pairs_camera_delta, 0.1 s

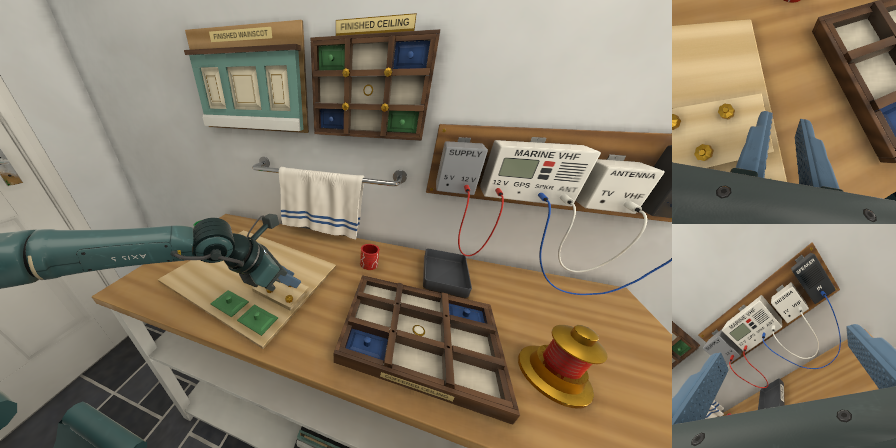R 520 54 90, 31 -41 86, 86 50 -7, 110. L -104 128 563, 51 48 71, 60 40 -70, 23. Base. Head 21 30. Camera 499, 0 -87 -50

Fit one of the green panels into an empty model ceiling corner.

R: position x=+0 y=+0 z=+0 | L: position x=-62 y=+1 z=+7 rotation rx=+0.0 ry=+1.9 rz=+1.7 | base forward=+0 left=+0 turn_left=+0.0
